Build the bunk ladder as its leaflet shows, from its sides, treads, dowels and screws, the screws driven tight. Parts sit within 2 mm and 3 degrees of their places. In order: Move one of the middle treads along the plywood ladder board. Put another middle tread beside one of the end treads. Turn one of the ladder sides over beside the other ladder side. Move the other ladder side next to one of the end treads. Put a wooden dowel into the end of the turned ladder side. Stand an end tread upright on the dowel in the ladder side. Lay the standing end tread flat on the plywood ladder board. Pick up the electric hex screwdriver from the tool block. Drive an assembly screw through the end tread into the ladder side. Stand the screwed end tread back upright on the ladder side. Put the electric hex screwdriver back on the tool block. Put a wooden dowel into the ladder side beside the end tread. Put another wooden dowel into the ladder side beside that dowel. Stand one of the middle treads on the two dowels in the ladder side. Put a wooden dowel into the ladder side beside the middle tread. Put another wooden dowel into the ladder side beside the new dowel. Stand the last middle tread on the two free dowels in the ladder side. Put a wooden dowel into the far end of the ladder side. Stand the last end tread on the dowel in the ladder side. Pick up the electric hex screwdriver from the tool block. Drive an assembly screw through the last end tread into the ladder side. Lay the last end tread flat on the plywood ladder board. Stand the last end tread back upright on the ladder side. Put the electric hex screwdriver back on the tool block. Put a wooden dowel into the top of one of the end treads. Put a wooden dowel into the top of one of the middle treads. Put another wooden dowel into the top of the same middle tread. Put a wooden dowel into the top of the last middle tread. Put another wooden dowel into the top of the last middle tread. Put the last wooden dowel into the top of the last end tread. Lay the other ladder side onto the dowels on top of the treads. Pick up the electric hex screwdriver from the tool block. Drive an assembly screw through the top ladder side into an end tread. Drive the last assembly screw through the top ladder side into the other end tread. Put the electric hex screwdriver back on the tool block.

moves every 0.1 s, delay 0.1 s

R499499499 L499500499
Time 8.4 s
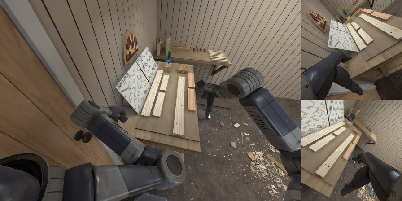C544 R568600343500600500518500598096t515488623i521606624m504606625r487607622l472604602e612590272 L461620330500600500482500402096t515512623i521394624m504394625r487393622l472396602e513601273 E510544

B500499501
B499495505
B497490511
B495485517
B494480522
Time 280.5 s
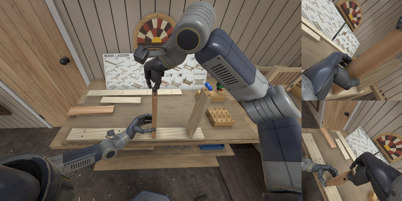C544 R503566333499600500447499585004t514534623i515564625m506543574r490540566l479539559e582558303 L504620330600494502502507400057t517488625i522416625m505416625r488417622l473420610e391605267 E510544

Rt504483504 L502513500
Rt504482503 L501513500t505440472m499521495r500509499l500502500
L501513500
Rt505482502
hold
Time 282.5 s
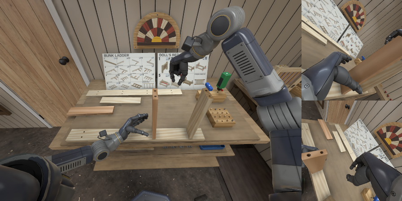C545 R534572352501600492439507579008t515530624i515564625m506543574r490540566l479539559e595566294 L493622330600502508508505400094t515508624i521402626m504398625r488398622l472399604e385598259 E510544

R544523516 L484498512499492514500
R544524514501498500500 L482497516499493515500
R543525512502498500500 L479497519499493516500
R543526511502499501500e515516486 L475497520498494517500
R543527508e514516485 L472496521497495517500
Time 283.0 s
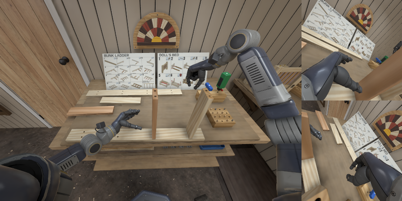C544 R557585360500600493436505577008t515530624i515564625m506543574r490540566l479539559e604575287 L481622340593531521519507402092t515508624i521403627m504398625r488398622l472399604e388604245 E510544

R543528507502500500500e512517485 L471495521496496517500
R542529505502500500500e511516485 L469495521496497517500
R542531504502501500500e510516485 L467494521496497517500
R542531502502502500500e509516485 L465492519496497517500
R541531500e507515486 L464491517496498517500
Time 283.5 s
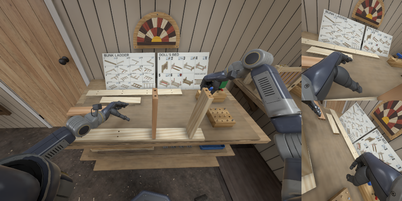C545 R580601363499600496437503578008t515530624i515564625m506543574r490540566l479539559e610584279 L463620351577560522523506403092t515508624i521403627m504398625r488398622l472399604e383594251 E510544

R541531499502502500500e506514487 L462490515496499518500
R541532498 L461490514496499517500
R541533497501502500500 L459489511495499517500
R540532496501502499500 L458489508495499517500e496456507
R539531495502501499500 L456488505495500517500
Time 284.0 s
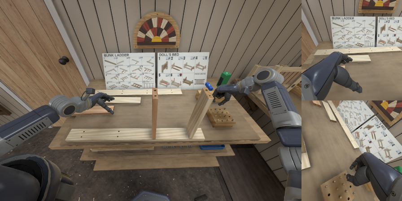C545 R602619363499600498440501580008t515530624i515564625m506543574r490540566l479539559e612591272 L440615358553583516523504403092t515508624i521403627m504398625r488398622l472399604e377569257 E510544

R535528494 L455488502495500517500
R527521495501501499500 L454489498494500517500
R517513496 L454489495494500517500e502473497
R508506497 L454490492495501517500e502475493
L455493489495501517500e503478493
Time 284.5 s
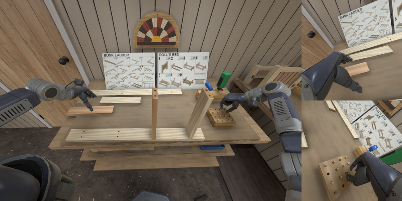C545 R615629361500600499440500580008t515530624i515564625m506543574r490540566l479539559e612593270 L414610357524597507522501402092t515508624i521403627m504398625r488398622l472399604e378554254 E510544

L459496487495501516500
L464497486496500515500
L474499489497500511500
L485500492498500507500
L494500496
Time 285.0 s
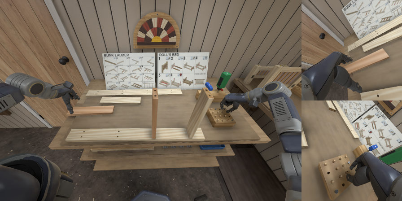C544 R615629361500600499440501580008t515530624i515564625m506543574r490540566l479539559e613593270 L397609351501600500521499402092t515508624i521403627m504398625r488398622l472399604e379547250 E510544

L499500498500500501500
hold
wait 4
R499500499
hold
hold
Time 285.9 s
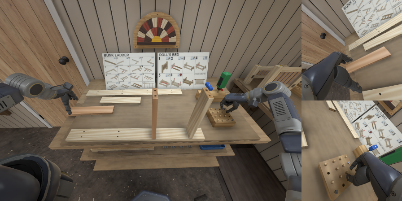C544 R615629361500600499440501580008t515530624i515564625m506543574r490540566l479539559e612593270 L397609351500600500521500402092t515508624i521403627m504398625r488398622l472399604e379547250 E510544

hold
R500500499 L500498499
Re500496500 L500496499e501494502
Re499494500 L500493499e501490502
Re498492500 L501489499e500489502
Re497492500 L501487499e500487502
R500500499e497490500 L500484499e500484502
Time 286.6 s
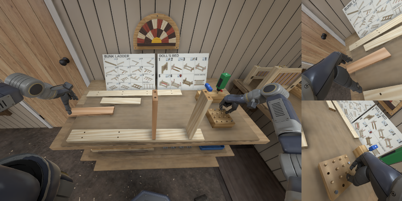C544 R615633361500600500440500580008t515530624i515564625m506543574r490540566l479539559e612595270 L397609351500600500521500402092t515508624i521403627m504398625r488398622l472399604e379546250 E510544

Re496489500 L500482499e500483502
Re495488501 L500480499e500482502
Re495487501 L500480499e500481502
Re495486501 L500479499e500480502
Re495486501 L500480498e500480502
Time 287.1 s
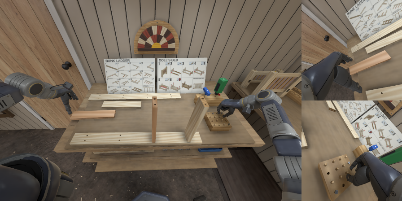C544 R615643361500600499440501580008t515530624i515564625m506543574r490540566l479539559e610597269 L397608351500600500521500402092t515508624i521403627m504398625r488398622l472399604e379545250 E510544

Re495485502 L500481498e500481502
Re496487502 L500483499e500483502
Re496489502 L500485499e500485502
R500499499e497491502 L500487499e500488502
Re497492502 L500490499e500491502
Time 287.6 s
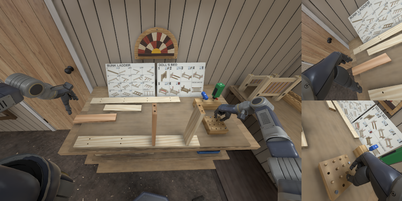C544 R615652361500600499440501580008t515530624i515564625m506543574r490540566l479539559e608601270 L397609351500600500521500402092t515508624i521403627m504398625r488398622l472399604e379546250 E510544

L500494499
hold
hold
hold
hold
Le498506501
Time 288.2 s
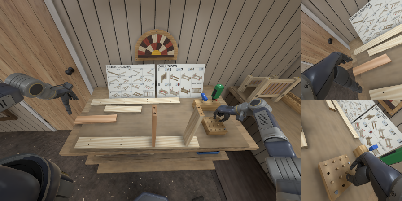C544 R615654361500600499440501580008t515530624i515564625m506543574r490540566l479539559e608601270 L396609351500600500521500402092t515508624i521403627m504398625r488398622l472399604e379546250 E510544

Le496516500
Le496522502
hold
Le499507502
hold
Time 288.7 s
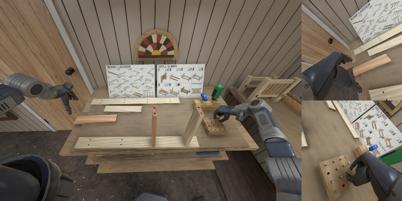C544 R615654361500600499440501580008t515530624i515564625m506543574r490540566l479539559e608601270 L396609351500600500521499402092t515508624i521403627m504398625r488398622l472399604e378554250 E510544

hold
hold
R502499498 B500500501
R505499496500501500500 B499500504
R508499494500502500500 B498500508
R511499492500502500500 B497499511
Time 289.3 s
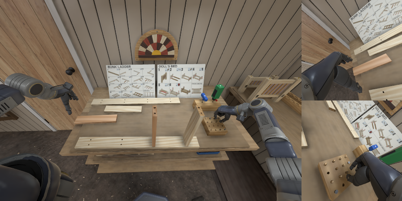C545 R616654360500600499441501581008t515530624i515564625m506543574r490540566l479539559e608602269 L396609351500600500521499402092t515508624i521403627m504398625r488398622l472399604e377554249 E510544

R514499490501503500500 B496499514
R517499488501504500500 B495499517
R518499487500504500500 B495500519
R519499487500504500500 B495500520
R520499486500504500500 B495499521
